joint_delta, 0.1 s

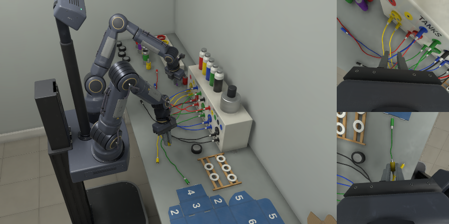R joints -34 20 -19 129 -41 45 117, 346 -199 139, 9 -24 -97, -93 -36 1, 12. L joints 1 31 15 97 -47 55 68, 524 199 181, 22 13 -97, 52 -86 0, 23. Torso joints 585. Base. Camera 19 -1293 1301, 22 73 -65, 96 -29 0

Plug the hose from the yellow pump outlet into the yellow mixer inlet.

R502493527462507524409488 L502479482559482483614500 T501 B500500500
